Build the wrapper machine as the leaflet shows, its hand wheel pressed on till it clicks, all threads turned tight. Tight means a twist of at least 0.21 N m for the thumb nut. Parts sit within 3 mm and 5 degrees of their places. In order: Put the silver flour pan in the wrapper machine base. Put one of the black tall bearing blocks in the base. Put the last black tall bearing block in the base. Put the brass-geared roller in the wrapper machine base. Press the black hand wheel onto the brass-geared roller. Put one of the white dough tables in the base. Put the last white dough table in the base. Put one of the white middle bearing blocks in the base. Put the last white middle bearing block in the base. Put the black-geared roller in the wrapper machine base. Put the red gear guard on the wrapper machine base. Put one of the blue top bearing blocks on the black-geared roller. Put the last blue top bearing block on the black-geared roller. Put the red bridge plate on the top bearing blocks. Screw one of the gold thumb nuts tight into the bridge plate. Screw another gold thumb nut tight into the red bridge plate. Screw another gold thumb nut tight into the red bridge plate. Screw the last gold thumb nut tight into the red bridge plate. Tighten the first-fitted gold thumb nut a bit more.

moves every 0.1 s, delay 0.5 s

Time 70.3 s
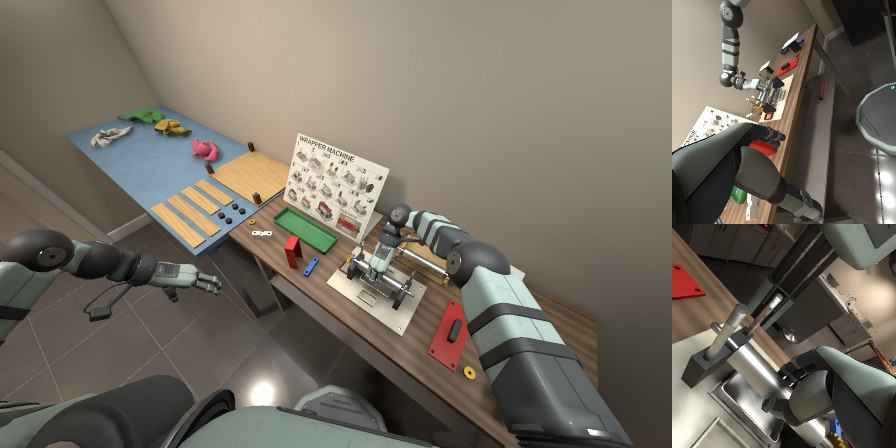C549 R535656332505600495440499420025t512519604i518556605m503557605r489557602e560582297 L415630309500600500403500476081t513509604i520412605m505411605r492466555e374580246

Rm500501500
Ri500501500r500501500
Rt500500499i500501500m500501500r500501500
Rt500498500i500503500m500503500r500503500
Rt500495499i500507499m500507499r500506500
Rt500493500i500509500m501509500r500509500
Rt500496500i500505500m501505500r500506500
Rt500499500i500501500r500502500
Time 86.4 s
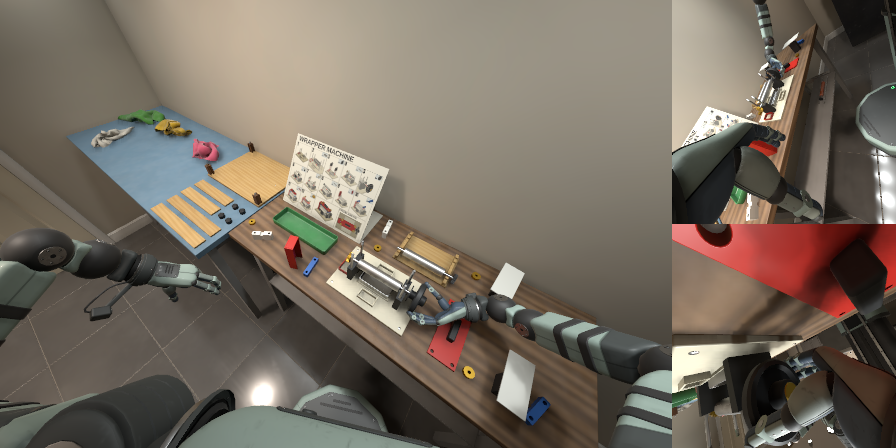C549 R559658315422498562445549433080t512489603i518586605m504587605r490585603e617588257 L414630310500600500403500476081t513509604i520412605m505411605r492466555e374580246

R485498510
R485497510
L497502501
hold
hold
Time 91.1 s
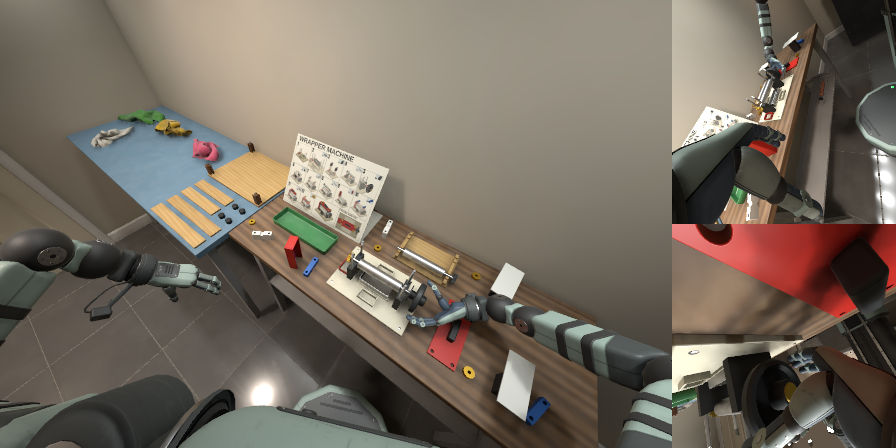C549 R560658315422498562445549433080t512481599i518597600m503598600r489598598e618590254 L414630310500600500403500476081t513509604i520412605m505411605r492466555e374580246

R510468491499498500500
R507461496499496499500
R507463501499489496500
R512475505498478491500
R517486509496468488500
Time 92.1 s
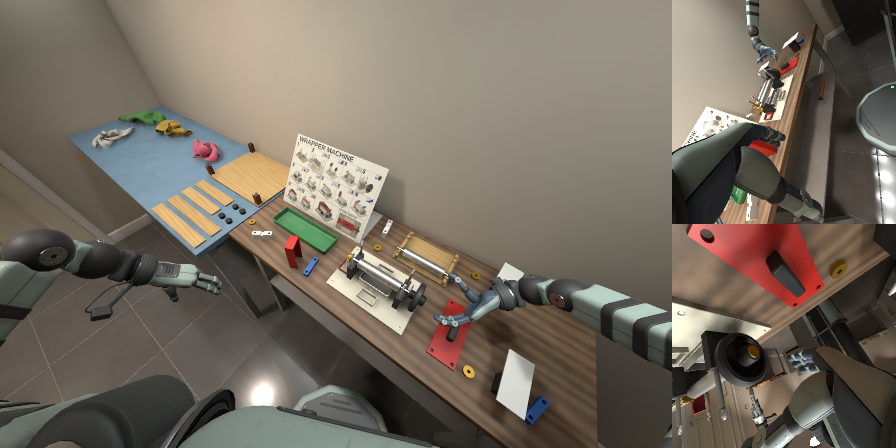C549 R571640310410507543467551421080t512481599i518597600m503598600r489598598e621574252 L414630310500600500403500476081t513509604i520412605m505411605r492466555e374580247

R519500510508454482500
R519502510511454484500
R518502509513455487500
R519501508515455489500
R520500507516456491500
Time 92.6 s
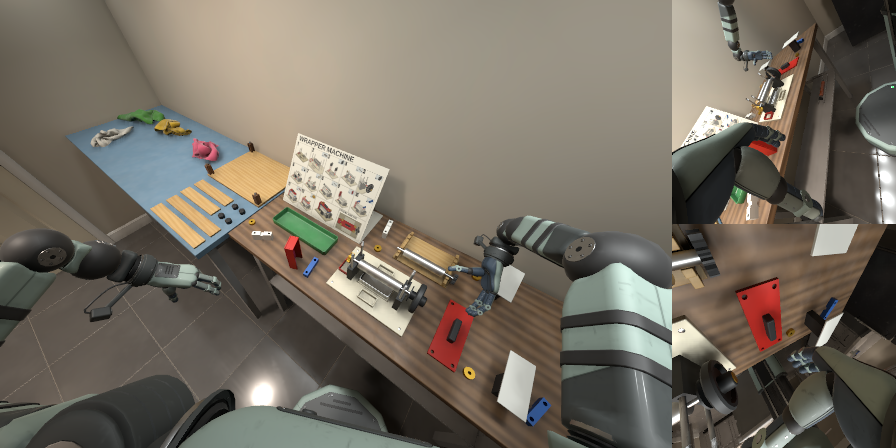C549 R583640313410537475542550424080t512481599i518597600m503598600r489598598e591563286 L414630309500600500403500476081t513509604i520412605m505411605r492466555e374580246

R521500505518456494500
R520501505519457497500e465478492
R522501505519457500500e489471489
R524502503518456503500e516467488
R525502503517455506500e538468487
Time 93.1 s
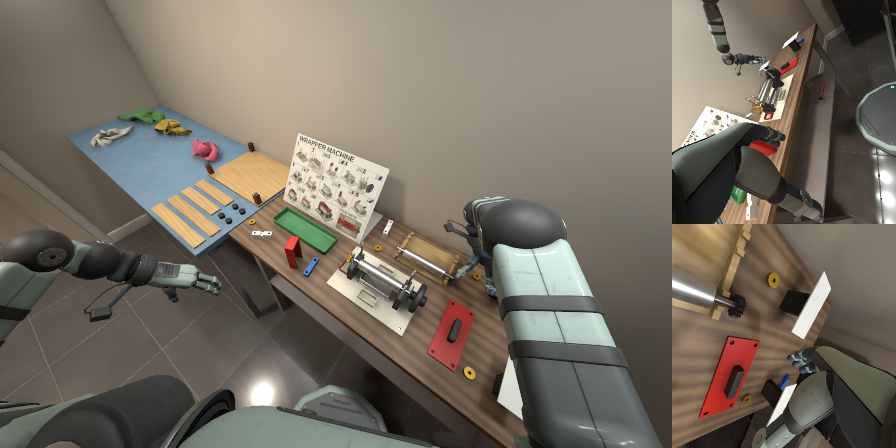C549 R595641317465566433591542493080t512481599i518597600m503598600r489598598e561557295 L414630309500600500403500476081t513509604i520412605m505411605r492466555e374580245

R525502503516456508500e550477487
R525502503515456511500
R525502504513456514500
R526502505510456516500
R527503504507457516500
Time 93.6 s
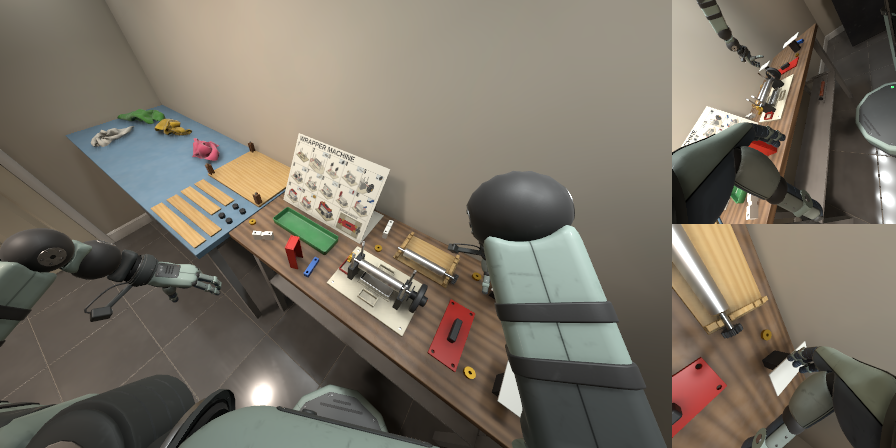C549 R608643320513587452563530571080t512481599i518597600m503598600r489598598e550543291 L415630309500600500403500476081t513509604i520412605m505411605r492466555e375580246

R524503503505462515500
R520502502502468513500e558543473
R516501502501472512500e552549469
R514499501501478509500
R512499500501483507500
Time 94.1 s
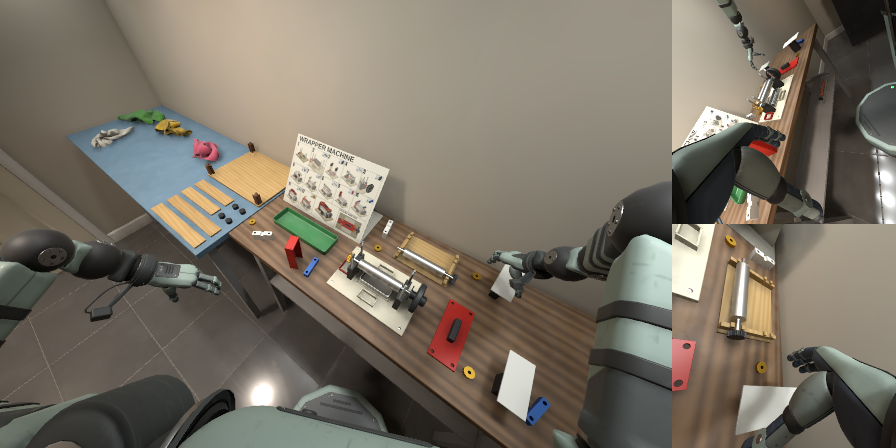C549 R620644325514598487486514598080t512481599i518597600m503598600r489598598e582539282 L414630310500600500403500476081t513509604i520412605m505411605r492466555e374580246

R508499499500489505500
R507499497500495502500
hold
hold
hold
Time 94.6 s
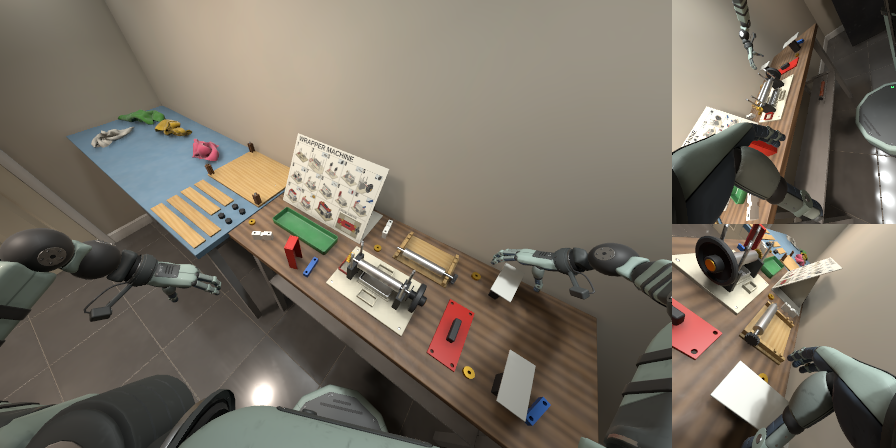C549 R628645327497600495437502577080t512481599i518597600m503598600r489598598e610561269 L414630310500600500403500476081t513509604i520412605m505411605r492466555e373580246

hold
hold
hold
hold
R499499499
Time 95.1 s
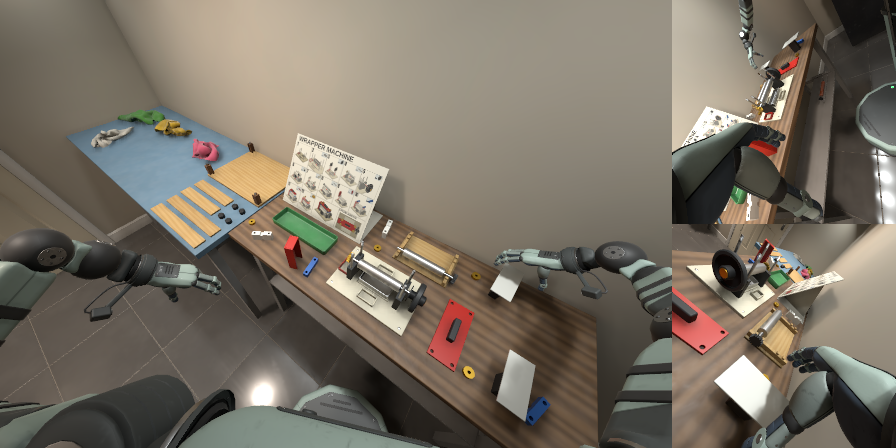C549 R630645327494600494431500572080t512481599i518597600m503598600r489598598e614573265 L414630310500600500403500476081t513509604i520412605m505411605r492466555e374580246

R498499499
hold
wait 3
Rt501502501i500498501m500499501
Rt501505503i500495503m500496503r500498502
Rt500507504i500493504m500494504r500495503
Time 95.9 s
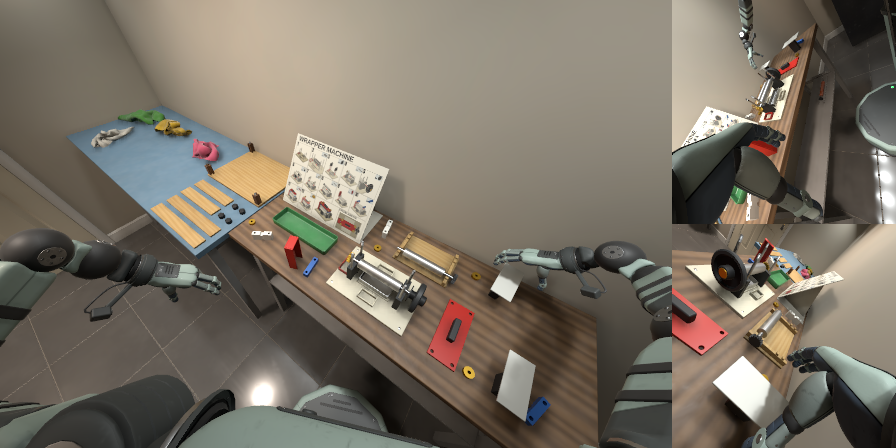C549 R630645327494600495431500572080t512481599i518597600m503598600r489598598e613573265 L414630310500600500403500476081t513509604i520412605m505411605r492466555e374580246

Rt500507503m500493503r500493504
Rm500495502
Rt500502501
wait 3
R500501499t500503501i500492501m500496500r500496500
R499504499t500505501m500494500r500494500
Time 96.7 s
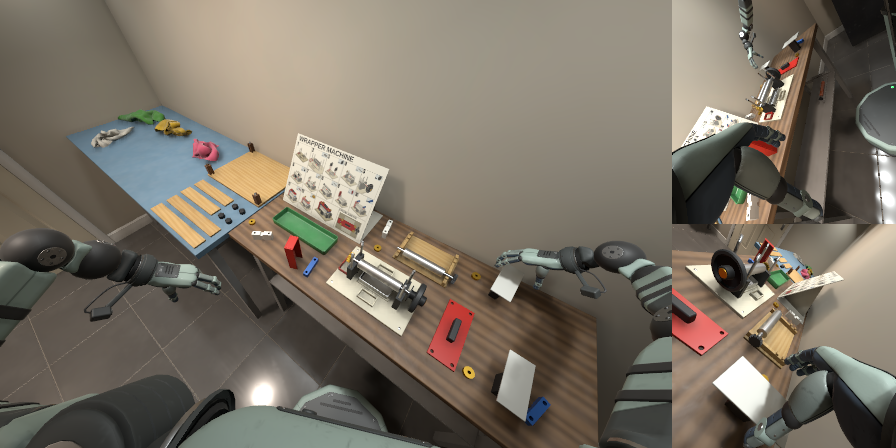C549 R630645327494600495431500572080t513488603i518590603m504591604r489592601e613573265 L414630310500600500403500476081t513509604i520412605m505411605r492466555e374580246

R499511498499499500500i500494501m500494500r500494500
R499516498t500505500m500496500r500495500
R500519498500499501500t500505501i500498501m500499500
R500517499t500502500i500500501m500499500
R500513498500500500500i500501500
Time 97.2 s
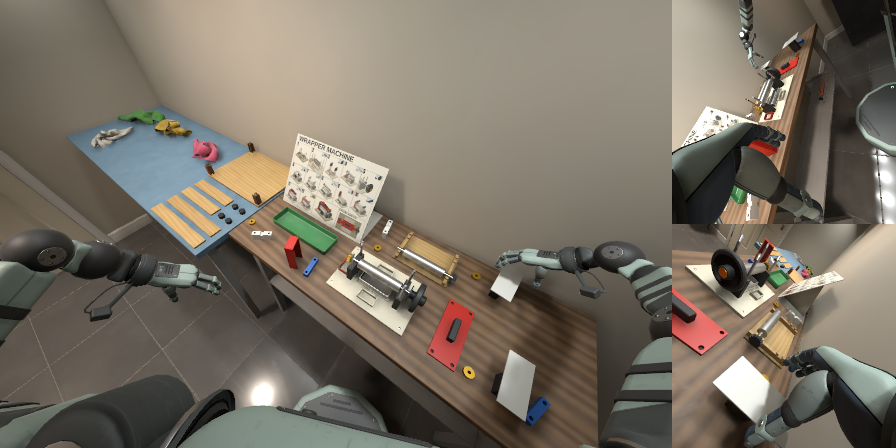C549 R630646327494600495431500572080t513490604i518585605m504587605r489588602e613573265 L414630310500600500403500476081t513509604i520412605m505411605r492466555e374580246

R499507499
R499502499i500500499
hold
hold
hold
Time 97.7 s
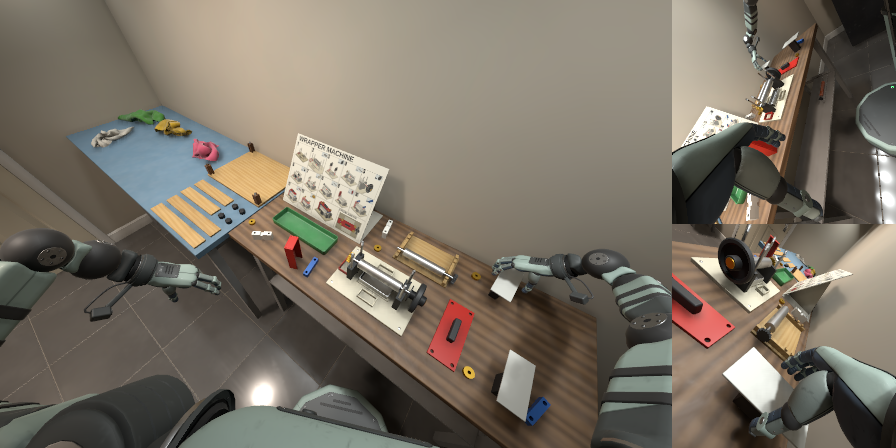C549 R630654327493600494429500571072t513497605i518582606m504583605r489582602e613581265 L414630310500600500403500476081t513509604i520412605m505411605r492466555e374580246

hold
R499500499
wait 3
R500500498t500505500i500495500m500496500r500496500
Rt500506500i500493500m500494500r500494500
Rt500506500i500493500
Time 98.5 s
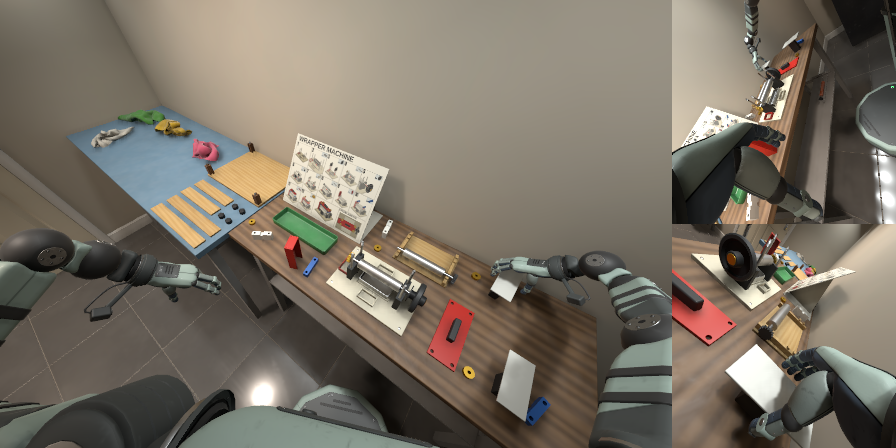C549 R630656327493600494430500571073t513497604i518582605m504582605r489582602e613583265 L414630310500600500403500476081t513509604i520412605m505411605r492466555e374580246

Rt500506500i500493500m500495500r500494500
Rt500506500i500493500m500495500r500494500
Rt500506500i500494500m500495500r500495500
Rt499500500i500499500m500495500r500495500
Rm500495500r500495500
Rm500495500r501500500
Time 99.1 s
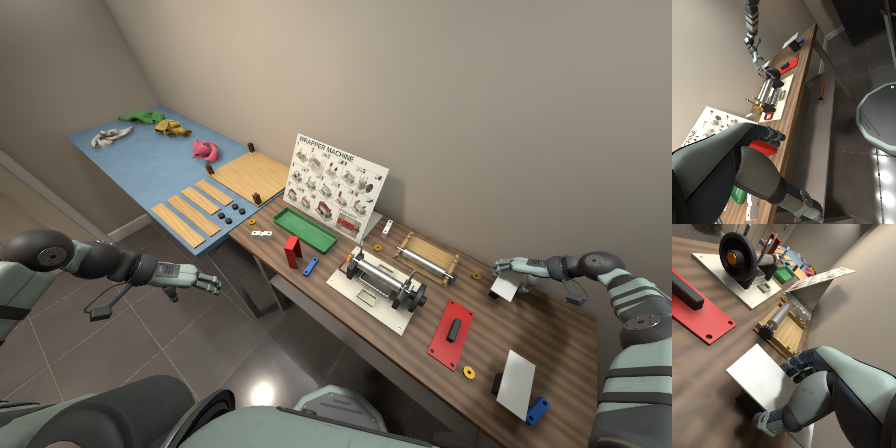C549 R630656327493600494430500571060t513503604i518574605m504577605r489576602e613583265 L414630310500600500403500476081t513509604i520412605m505411605r492466555e374580246

Rt500508500i500496500m499500500r501500500
Rt501519499i500491500m500499500r500499500
R499499499t502528497i500486499m500495499r500497500
R499498499t502528496i500485499m500493499r500496500
R499497499i499483498m500491499
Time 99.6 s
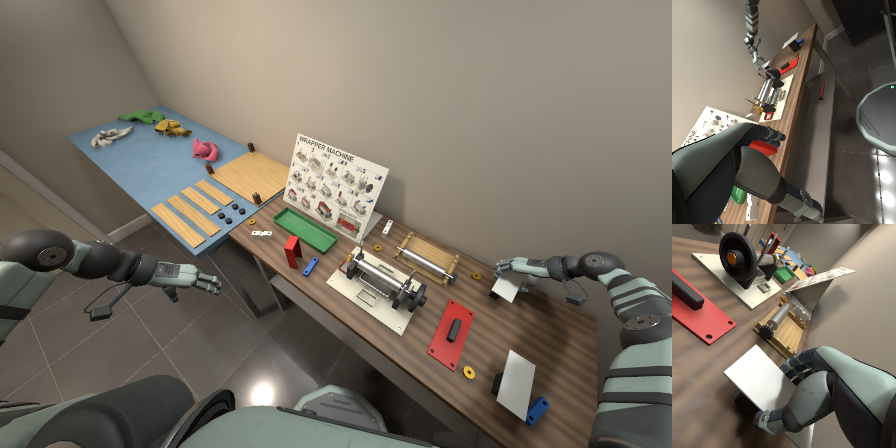C549 R630656327493600494430500571054t513504604i518571605m504570605r489570602e613583265 L414630310500600500403500476081t513509604i520412605m505411605r492466555e374580246

R499492499r500495500
R499484498t501527495
R494476500500501500500t500527495
R487470502500505500500e497455507
R476471504500509500500e489440511
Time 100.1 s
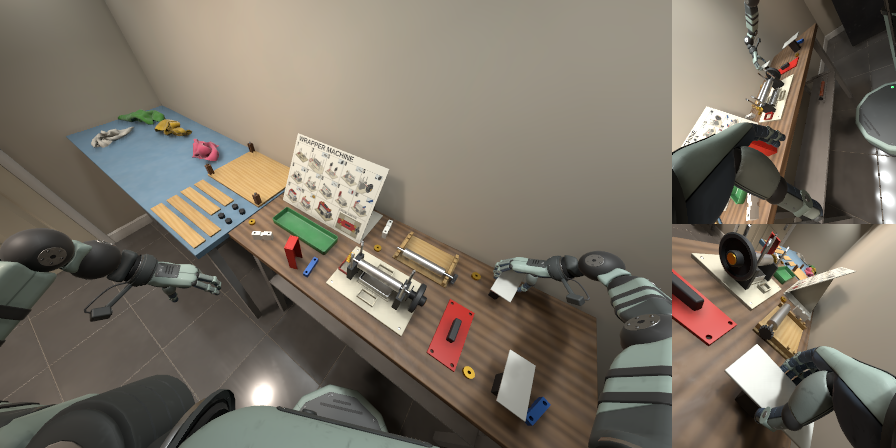C549 R630656327493600493430500571050t513507605i518570605m503571605r490571602e613583265 L414630310500600500403500476081t513509604i520412605m505411605r492466555e374580246

R466477506500515500500e476438517
R460483507500519500500
R452486509500523500500
R445488509500525500500e460451510
R441488509500527500500
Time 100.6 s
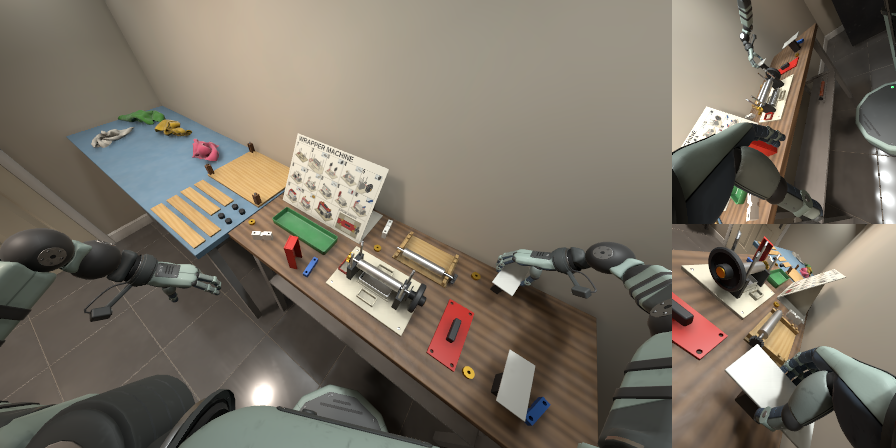C549 R626646328493600494433500575050t514507605i517570605m503570606r489570602e612571267 L414630310500600500403500476081t513509604i520412605m505411605r492466555e373580246

R441488509500527500500t499527495m501492498
R442488510501526500500
R442488510501526500500
R442488511500527500500
R442488511500527500500
